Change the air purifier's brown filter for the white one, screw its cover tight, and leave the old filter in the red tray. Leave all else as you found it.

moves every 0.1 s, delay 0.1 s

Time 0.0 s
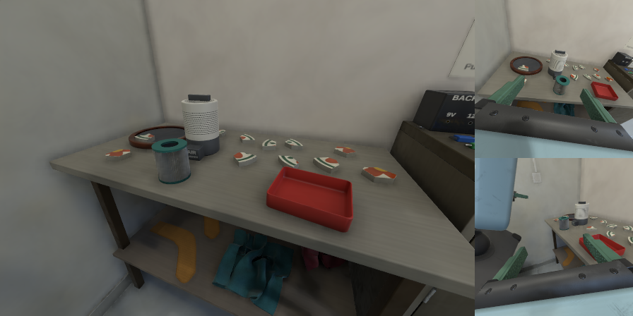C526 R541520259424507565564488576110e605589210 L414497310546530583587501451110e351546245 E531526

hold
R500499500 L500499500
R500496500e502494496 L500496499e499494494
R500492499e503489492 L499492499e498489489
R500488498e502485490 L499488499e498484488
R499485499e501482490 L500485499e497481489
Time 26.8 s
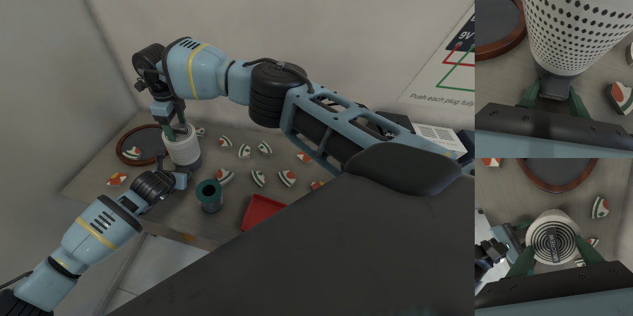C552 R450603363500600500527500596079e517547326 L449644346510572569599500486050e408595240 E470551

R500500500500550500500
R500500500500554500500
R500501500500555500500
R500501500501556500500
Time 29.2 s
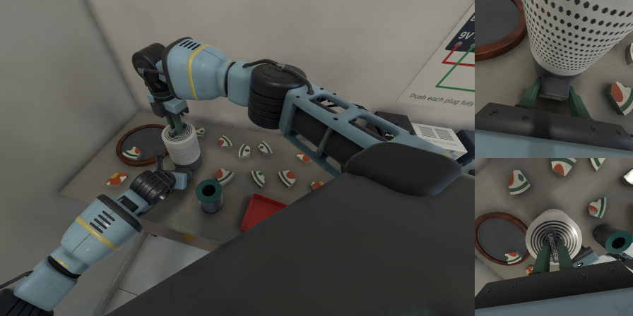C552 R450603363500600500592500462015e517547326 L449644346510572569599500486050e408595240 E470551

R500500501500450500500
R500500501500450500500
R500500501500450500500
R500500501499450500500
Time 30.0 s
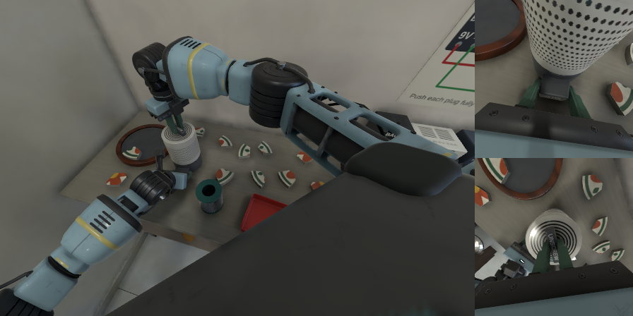C552 R450603363500600500545500589015e518547326 L449644346510572569599499486050e408595240 E470551

R499500500499474500500
R499500500500486500500
hold
hold
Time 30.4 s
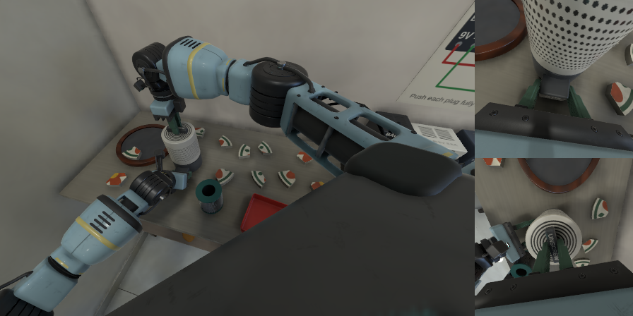C552 R450603363500600500514500599015e518547326 L449644346510572569599499486050e408595240 E470551

R499500500500500500540
R499500500500500500540
R500500500500500500540
R500500500500501500540
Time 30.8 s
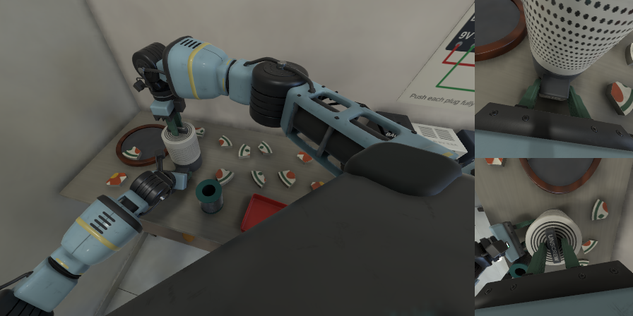C552 R450603363500600500514500599044e518547326 L449644346510572569599500486050e408595240 E470551

R500500500500501500529
hold
hold
hold
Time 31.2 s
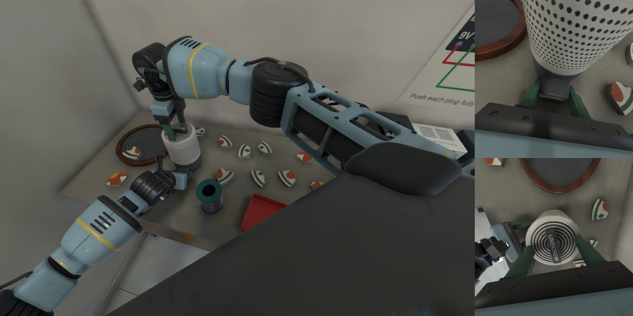C552 R450603363500600500515500599080e518547326 L449644346510571569599500486050e408595240 E470551

R500500500500502500500
R500500500500512500500
R500500500500525500500
R500500500500540500500
R500500500500550500500
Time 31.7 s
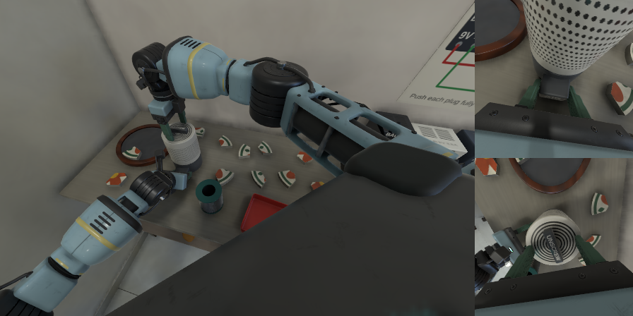C552 R450603363500600500540500592080e518547326 L449644346510571569599500486050e408595240 E470551

R500501500500555499500
R500501500500556499500
R500500500500555500500
R501500500500555500500
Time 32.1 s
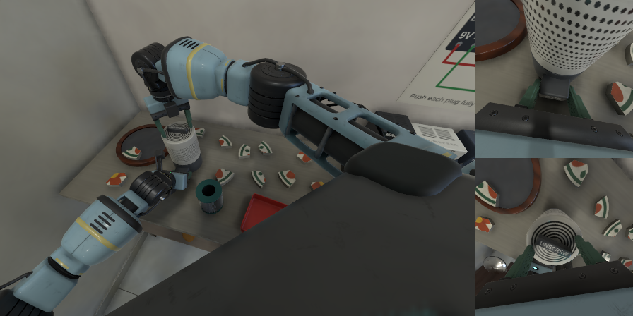C552 R450603363500600500594500534080e517547326 L449644346510571569599500486050e408595240 E470551

R501500500500556500500
R500500500500556500500
R500500500500556500500
R500500500500555499500
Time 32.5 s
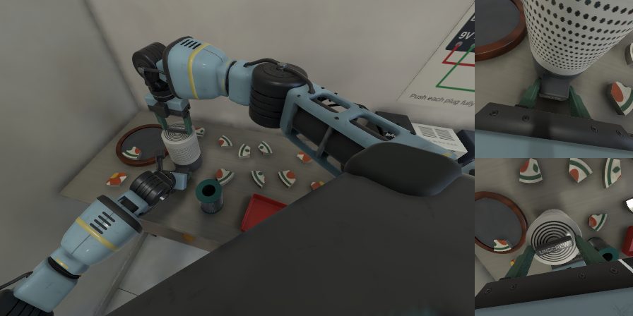C552 R450603363500600500588500453080e518547326 L449644346510571569599500486050e408595240 E470551

R500500500500555499500
R499500500500556500460
R500501500501556500460
R501501500500552500460
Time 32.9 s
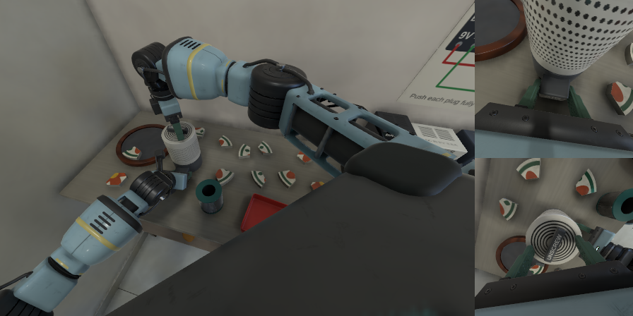C552 R450603363500600500524500403070e517548326 L449644346510571569599500486050e408595240 E470551

R500500500500532500460
R500500501500508500460
R500500500500479500466
R500500500500456500500
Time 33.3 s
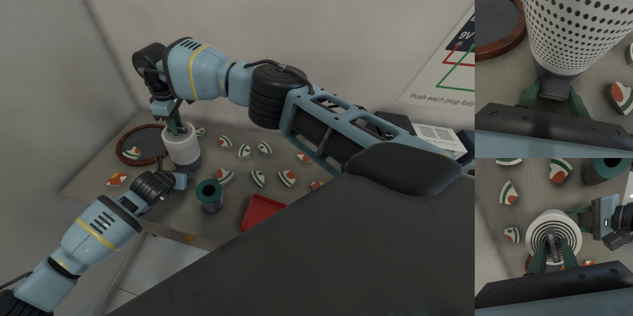C552 R450603363500600500491500400016e517548326 L449644346510571569599500486050e408595240 E470551

R500500500500446500500
R500500500500445500500
R500500501500445500500
R500500501500445500500
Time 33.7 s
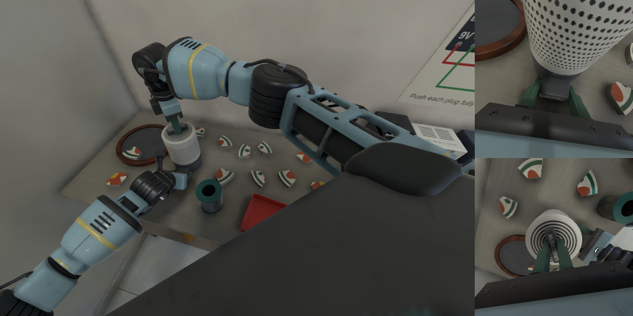C552 R450602363500600500564500424015e517547326 L449644346510571569599500486050e408595240 E470551

R500500501500445500500
R500500500500445500500
R500500501500445500500
R500500501500445500500
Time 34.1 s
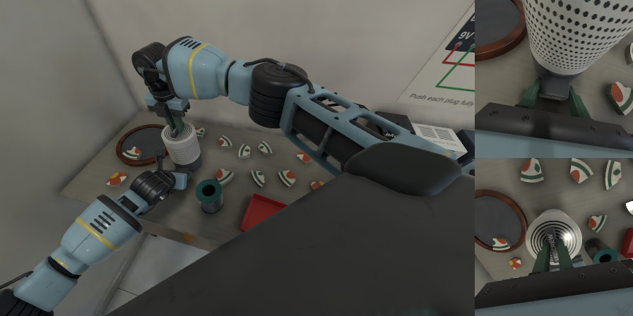C552 R450602363500600500600500495015e517547326 L449644346510572569599500486050e408595240 E470551

R500500501500445500500
R500500500500444500500
R499500500499444500500
R499500501499445500500
